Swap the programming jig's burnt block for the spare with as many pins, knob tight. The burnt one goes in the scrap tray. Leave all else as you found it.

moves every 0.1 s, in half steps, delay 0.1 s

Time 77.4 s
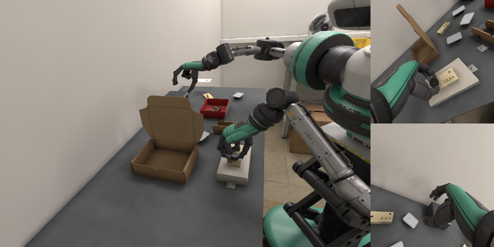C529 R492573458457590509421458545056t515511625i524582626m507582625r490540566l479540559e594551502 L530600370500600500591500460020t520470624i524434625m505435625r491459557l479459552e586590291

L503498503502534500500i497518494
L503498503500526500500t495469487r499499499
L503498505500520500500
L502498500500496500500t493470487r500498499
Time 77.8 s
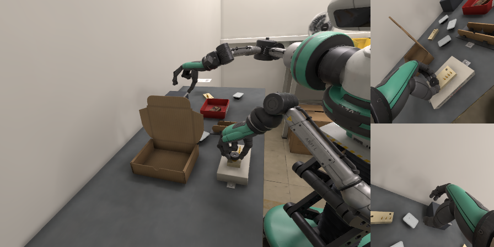C529 R492573458457590509421458545056t515511625i524582626m507582625r490540566l479540559e594551502 L530600370499600500582501442019t521469624i523433625m505436624r490458556l478459551e587588288

hold
hold
Lt493470487
hold
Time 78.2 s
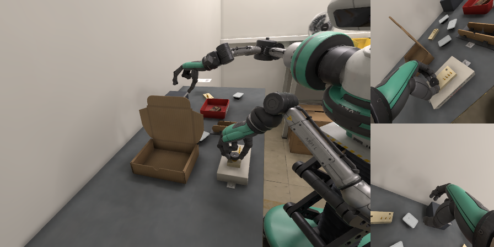C529 R492573458457590509421458545056t515511625i524582626m507582625r490540566l479540559e594551502 L530600370499600500584501445020t520469624i523433625m505435625r490457556l478459551e587589288

Lt495478492i499513496m501510496
Lt498494498i500504499m500503499
L502496500t500501500i500499500m500499500
Lt500501500i499499500m500499500
Lt499502500i499498500m500498500
L502496500t500502500i500498500m500498500
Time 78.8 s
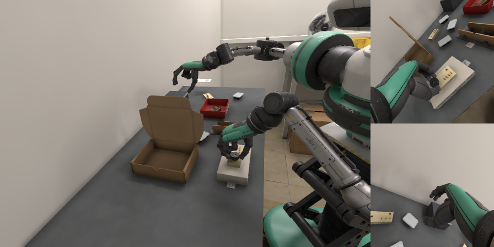C529 R492573458457590509421458545056t515511625i524582626m507582625r490540566l479540559e594551502 L530600370499600500584501445024t520471624i523431626m505433625r490457556l478459551e587589288

L500488500t499508500i500494500m500494500r500501502l500501501
L499466496501500504500t497508500i500494500m501492500r500502504l500501503
L498448489503496513500t496507501i500497500m502493500r500503505l500501503
L496452472511492531500t497503500m501498500r500501506l501501505
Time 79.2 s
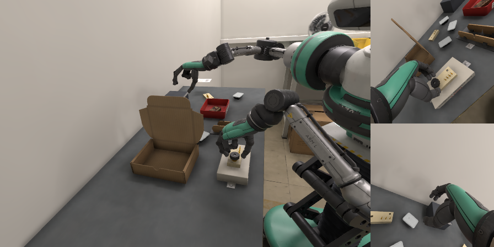C529 R492573458457590509421458545056t515511625i524582626m507582625r490540566l479540559e594551502 L530594369495600501584504446040t517479624i523425626m505425625r490459559l478460553e586587288

L494464457516490547500t498501500m501501500
L490470438520488554500r500500504l500500503
L484466428519486552500l500500502
L477460416511484533500r500500502l500500502
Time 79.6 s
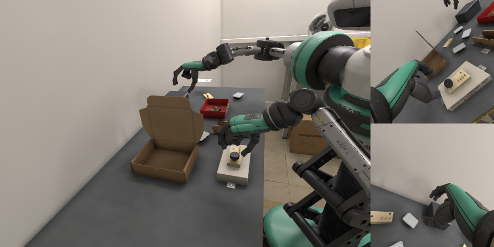C529 R492573458457590509421458545056t515511625i524582626m507582625r490540566l479540559e594551502 L527587361466593511582535454040t516480624i523425626m506426625r490460564l478460557e601591275

L471454413504482511500
L471456423499482496500r500500501
L477466443498484491500l501501501
L488480471497490493500
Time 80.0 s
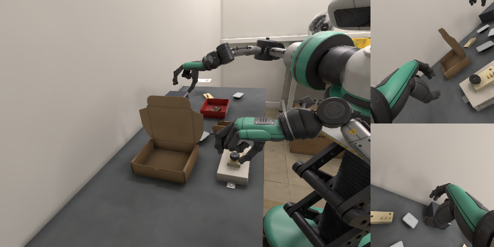C529 R492573458457590509421458545056t515511625i524582626m507582625r490540566l479540559e594551502 L521579345458590508583542465040t516480624i523425626m506426625r490460566l478460559e604586270

L496492489
hold
hold
hold
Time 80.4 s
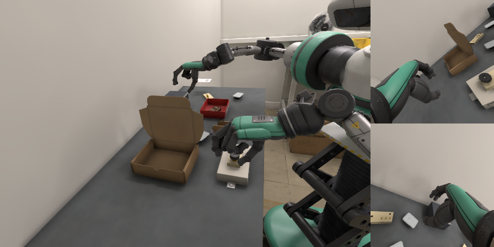C529 R492573458457590509421458545056t515511625i524582626m507582625r490540566l479540559e594551502 L521577342460591506585540467040t516480624i523425626m506426625r490460566l479461560e603585270

hold
hold
hold
hold
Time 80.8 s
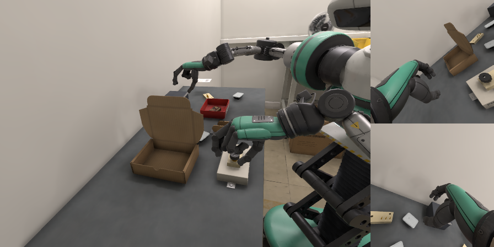C529 R492573458457590509421458545056t515511625i524582626m507582625r490540566l479540559e594551502 L520577342460591506585540467040t516480624i523425626m506426625r490460566l479461560e603585270

hold
hold
hold
hold
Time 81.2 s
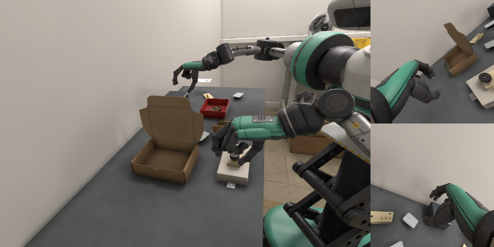C529 R492573458457590509421458545056t515511625i524582626m507582625r490540566l479540559e594551502 L521577342460591506585540467040t516480624i523425626m506426625r490460566l479461560e603585270

done
